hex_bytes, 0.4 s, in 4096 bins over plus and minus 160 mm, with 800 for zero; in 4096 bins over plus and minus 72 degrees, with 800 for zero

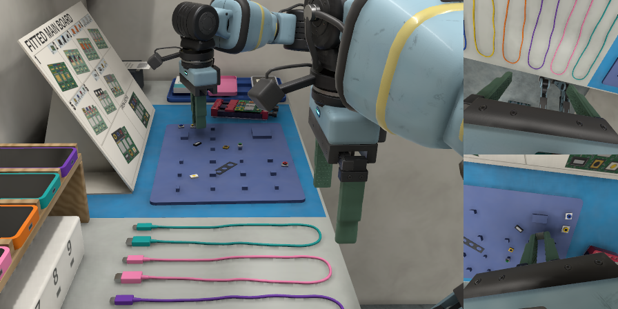R -69 384 1024, 1 100 1, -36 0 93, 15. L 113 284 501, 0 100 0, -4 0 100, 110. Base. Camera 426, 0 41 91, 100 0 0

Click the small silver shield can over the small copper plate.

41AA987958027FD51AE33800800800800800800000800800800
